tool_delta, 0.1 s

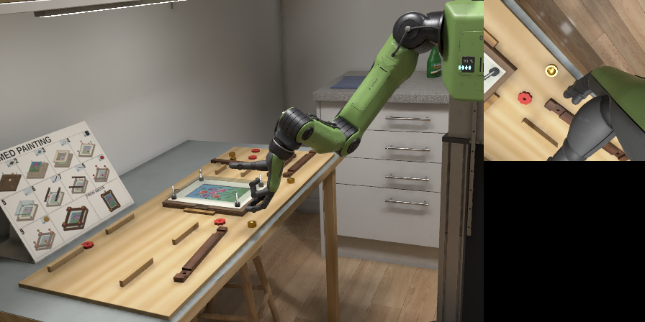R -36 505 1382, -92 33 20, 31 94 -13, 96, tips 15 -13 123, 24 106 124, 6 106 125, -10 40 66. Base. Camera 648, -2 30 95, 100 7 0

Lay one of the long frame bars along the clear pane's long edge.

R500500499500500500500t500500500i500499500m500500500r500500500 B546502542
